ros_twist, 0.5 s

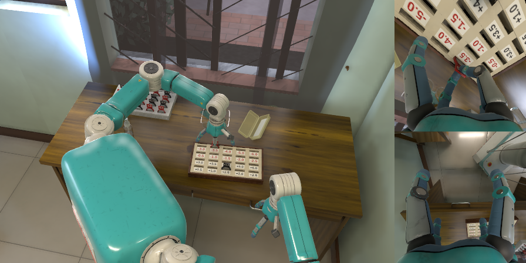R 397 -277 181, 0 0 -100, 0 100 0, 126, tips 0 -73 123, 72 0 123, 0 72 123, -72 0 123. L 491 175 65, 0 0 -100, -63 -78 0, 0, tips 0 7 123, 75 0 121, 0 -6 123, -75 0 122. Base. Camera -80 -592 1197, 35 56 -75, 85 -53 0

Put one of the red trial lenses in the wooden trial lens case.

right_twist: {linear: {x: 0.000, y: 0.000, z: 0.000}, angular: {x: 0.00, y: 0.00, z: 0.00}}
right_gripper: {position: 0.126}
right_thumb: {thumb_x: 0.000, thumb_y: 0.000, thumb_z: 0.000}
right_index: {index_x: 0.000, index_y: 0.000, index_z: 0.000}
right_middle: {middle_x: 0.000, middle_y: 0.000, middle_z: 0.000}
right_ring: {ring_x: 0.000, ring_y: 0.000, ring_z: 0.000}
left_twist: {linear: {x: 0.001, y: 0.000, z: -0.002}, angular: {x: 0.00, y: 0.00, z: 0.00}}
left_gripper: {position: 0.008}
left_thumb: {thumb_x: 0.000, thumb_y: 0.023, thumb_z: 0.007}
left_index: {index_x: 0.000, index_y: 0.000, index_z: 0.000}
left_middle: {middle_x: 0.000, middle_y: -0.028, middle_z: 0.011}
left_ring: {ring_x: 0.000, ring_y: 0.000, ring_z: 0.000}
cmd_vel: {linear: {x: 0.000, y: 0.000}, angular: {z: 0.000}}
